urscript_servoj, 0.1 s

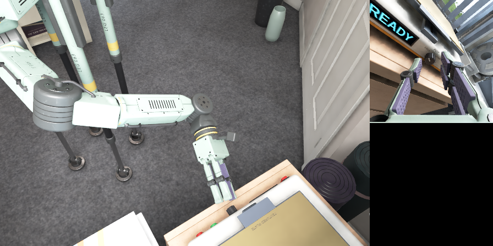R joints -52 101 -118 83 -149 91 70, 450 698 826, 84 49 -24, 50 -50 71, 35. Torso joints 564. Camera 746 661 1501, -58 -14 -80, -23 97 0
servoj([-0.9000, 1.7563, -2.0531, 1.4531, -2.5956, 1.5936, 1.2177])
rq_move(181)
set_torso([0.564])

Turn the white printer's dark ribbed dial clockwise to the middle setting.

servoj([-0.8965, 1.7370, -2.0656, 1.4006, -2.6141, 1.5411, 1.2068])
